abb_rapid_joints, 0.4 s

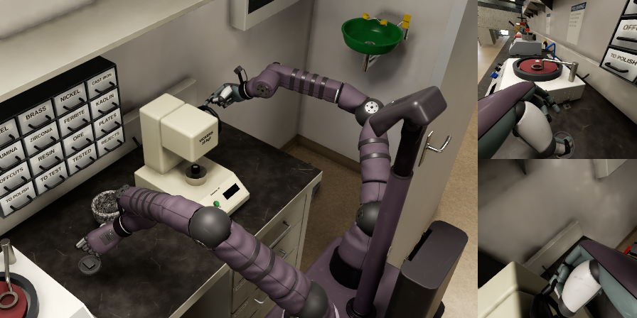R joints 51 43 71 76 114 -37 -88, 774 -234 330, 52 70 -49, 68 -68 -26, 0, tips 22 46 89, 15 44 141, 6 35 80, -9 32 70, -22 32 63. L joints 13 31 10 89 86 -45 -29, 734 364 150, 66 -6 -75, -9 -100 0, 31, tips 15 -9 140, 15 -74 140, 7 -35 80, -9 -32 70, -22 -31 62. Torso joints 523. Camera -301 1006 1445, 46 -62 -64, -79 -62 3
T_ROB_R: MoveAbsJ [51.3,42.6,71.1,75.9,114.0,-36.8,-88.0], vmax, fine, tool0;
T_ROB_R: g_MoveTo 0.0;
T_ROB_R: Set_thumb [22.2,46.4,89.2];
T_ROB_R: Set_index [15.3,43.6,140.9];
T_ROB_R: Set_middle [6.3,35.3,79.6];
T_ROB_R: Set_ring [-8.9,31.8,70.4];
T_ROB_R: Set_little [-22.3,31.6,62.8];
T_ROB_L: MoveAbsJ [13.1,31.2,10.4,89.1,86.0,-45.4,-28.7], vmax, fine, tool0;
T_ROB_L: g_MoveTo 30.6;
T_ROB_L: Set_thumb [14.9,-9.2,139.7];
T_ROB_L: Set_index [15.2,-74.3,140.4];
T_ROB_L: Set_middle [6.6,-35.3,79.6];
T_ROB_L: Set_ring [-8.9,-32.3,69.8];
T_ROB_L: Set_little [-22.1,-31.5,62.5];
Set_torso [522.9];

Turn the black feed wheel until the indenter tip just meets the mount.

T_ROB_R: MoveAbsJ [51.0,43.0,70.6,75.9,113.5,-36.4,-87.7], vmax, fine, tool0;
T_ROB_R: Set_thumb [21.7,45.5,89.2];
T_ROB_R: Set_index [15.3,44.9,141.0];
T_ROB_R: Set_middle [6.3,35.2,79.6];
T_ROB_R: Set_ring [-8.9,31.8,70.3];
T_ROB_R: Set_little [-22.0,32.0,62.7];
T_ROB_L: g_MoveTo 30.5;
T_ROB_L: Set_thumb [14.9,-9.1,139.7];
T_ROB_L: Set_index [15.4,-74.7,140.4];
T_ROB_L: Set_middle [6.6,-34.8,79.2];
T_ROB_L: Set_ring [-9.0,-32.3,69.9];
T_ROB_L: Set_little [-22.2,-31.4,61.9];
